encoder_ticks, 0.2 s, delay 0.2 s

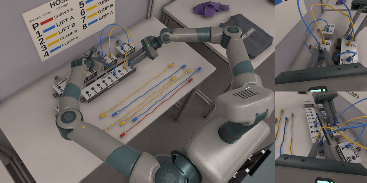R joints 77 50 -91 95 -72 38 -38, 694 -159 907, 28 68 -67, 93 -38 0, 24. L joints 81 20 -94 65 -67 37 -39, 812 -36 908, 28 -69 -66, -93 -38 -1, 24. Torso joints 700. Base. Camera 91 460 2038, 33 -39 -86, -66 -74 9
2925,2620,1016,3128,1226,2476,1618,24,2967,2276,976,2783,1291,2465,1603,24,700,0,0,2048

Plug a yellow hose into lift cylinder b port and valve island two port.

2938,2650,1026,3149,1239,2498,1615,24,2992,2317,973,2837,1288,2473,1628,24,700,0,0,2048
